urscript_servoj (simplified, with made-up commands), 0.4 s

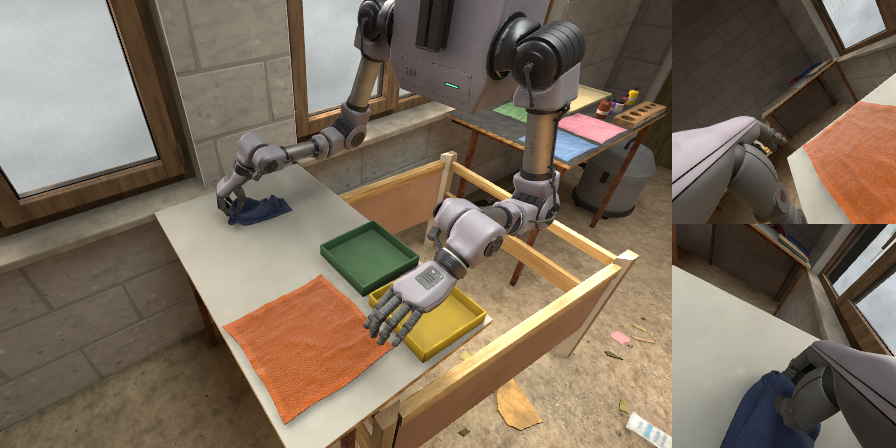R joints 1 13 96 0 -68 27, 471 -383 34, -9 4 -100, 91 -39 -10, 5, tips 16 42 121, 22 63 126, 5 62 126, -12 58 122, -30 57 110. L joints -12 11 126 12 -58 0, 459 285 158, 31 -5 -95, -94 12 -31, 96, tips 15 12 123, 26 -105 124, 5 -106 125, -16 -106 122, -40 -102 103. Torso joints 469. Base. Camera 827 564 759, -49 -61 -63, -78 63 0
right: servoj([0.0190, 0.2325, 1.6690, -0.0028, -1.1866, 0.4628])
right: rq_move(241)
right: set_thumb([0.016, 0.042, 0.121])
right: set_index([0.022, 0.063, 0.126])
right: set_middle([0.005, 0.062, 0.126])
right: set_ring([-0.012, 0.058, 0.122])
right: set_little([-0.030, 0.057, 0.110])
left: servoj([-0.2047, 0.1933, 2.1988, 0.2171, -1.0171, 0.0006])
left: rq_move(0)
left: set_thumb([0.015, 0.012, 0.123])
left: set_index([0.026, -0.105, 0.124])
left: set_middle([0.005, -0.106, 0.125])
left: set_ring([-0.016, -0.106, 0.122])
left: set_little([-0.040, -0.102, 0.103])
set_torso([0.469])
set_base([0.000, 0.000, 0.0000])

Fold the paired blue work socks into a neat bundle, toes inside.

right: servoj([-0.0035, 0.2586, 1.7857, 0.0199, -1.2827, 0.4730])
right: rq_move(255)
right: set_thumb([0.020, 0.071, 0.105])
right: set_index([0.020, 0.039, 0.116])
right: set_middle([0.005, 0.049, 0.120])
right: set_ring([-0.012, 0.055, 0.121])
set_base([0.000, 0.000, 0.0003])
